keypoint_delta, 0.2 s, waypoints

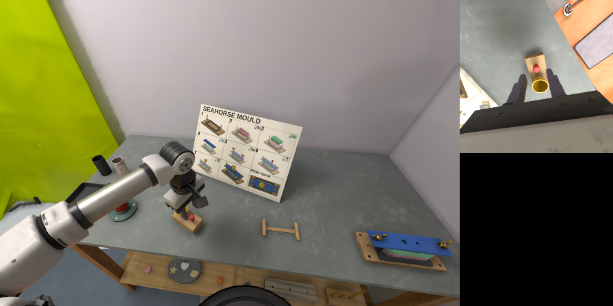R -126 517 319, 0 100 0, -56 -1 -83, 40. Base. Camera 619, 0 66 75, 100 0 0

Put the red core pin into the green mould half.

R501505500 B500500500
